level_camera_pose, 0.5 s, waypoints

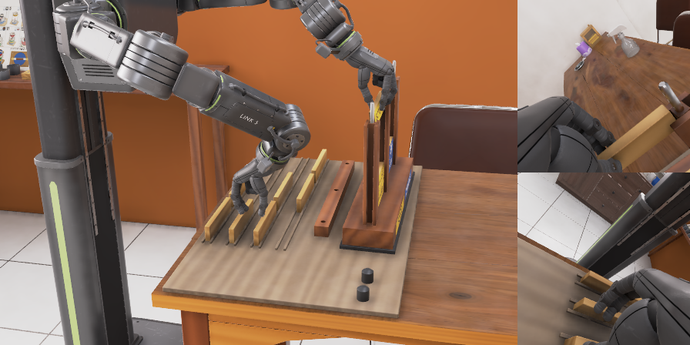R -34 618 1326, 6 100 -2, -82 6 57, 31, tips 13 18 104, 20 61 106, 5 61 105, -8 34 55, -18 33 50. L 224 433 1407, 10 100 -1, -97 10 23, 6, tips 13 -27 105, 21 -45 106, 5 -46 105, -8 -36 47, -18 -35 43. Base. Camera 1479, -1 38 93, 100 3 0
R491655582506600498418506557031t500500500i500500500m500500500r500500500l500500500 L556608602510600499403510523006t500500500i500500500m500500500r500500500l500500500 B500500500

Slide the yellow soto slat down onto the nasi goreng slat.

L557634601499600501403498524000t502483494i498510497m499507497r500501500
